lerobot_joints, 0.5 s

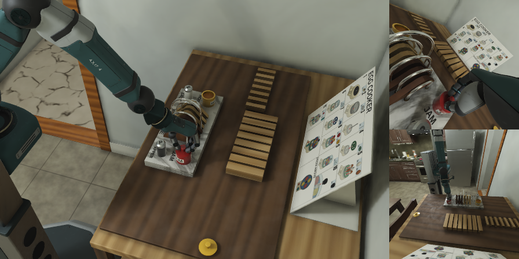R joints 71 32 116 -4 0, 246 -507 95, -1 2 -100, 32 -95 -2, 14, tips 15 31 125, 22 60 125, 4 60 125. Torso joints 715. Base. Camera -528 -807 1066, 64 22 -73, 32 -95 0
{"j1.pos": 71.5, "j2.pos": 31.9, "j3.pos": 116.0, "j4.pos": -3.6, "j5.pos": -0.2, "grip.pos": 14, "thumb_x.pos": 15.2, "thumb_y.pos": 31.3, "thumb_z.pos": 124.7, "index_x.pos": 21.6, "index_y.pos": 60.0, "index_z.pos": 125.2, "middle_x.pos": 3.5, "middle_y.pos": 60.3, "middle_z.pos": 125.2, "t1.pos": 714.7, "forward.pos": 0.0, "left.pos": 0.0, "turn_left.pos": 0.0}

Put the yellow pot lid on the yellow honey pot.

{"j1.pos": 72.1, "j2.pos": 30.2, "j3.pos": 115.8, "j4.pos": -1.7, "j5.pos": -0.3, "grip.pos": 28, "thumb_x.pos": 15.3, "thumb_y.pos": 25.3, "thumb_z.pos": 124.7, "index_x.pos": 21.6, "index_y.pos": 67.3, "index_z.pos": 125.2, "middle_x.pos": 4.5, "middle_y.pos": 67.7, "middle_z.pos": 125.2, "t1.pos": 714.7, "forward.pos": 0.0, "left.pos": 0.0, "turn_left.pos": 0.0}
